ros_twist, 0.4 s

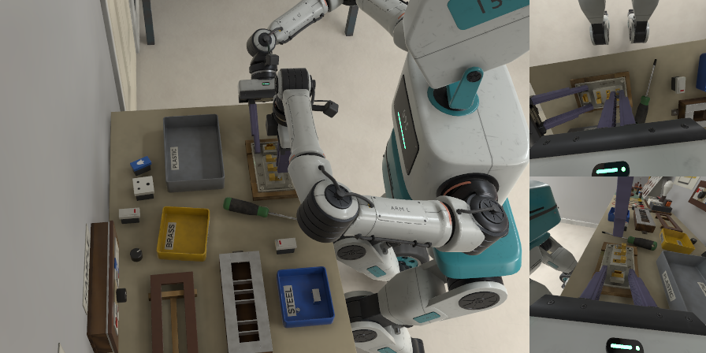R 408 -113 29, -9 85 -51, 99 11 0, 50. L 386 -20 83, 1 0 -100, -10 99 0, 8. Base. Camera 510 872 1243, -6 -59 -80, -100 2 5

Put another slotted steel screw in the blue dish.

right_twist: {linear: {x: 0.000, y: 0.000, z: 0.000}, angular: {x: 0.00, y: 0.00, z: 0.00}}
right_gripper: {position: 0.050}
left_twist: {linear: {x: -0.017, y: 0.224, z: 0.008}, angular: {x: 0.00, y: 0.00, z: 0.00}}
left_gripper: {position: 0.005}
cmd_vel: {linear: {x: 0.000, y: 0.000}, angular: {z: 0.000}}
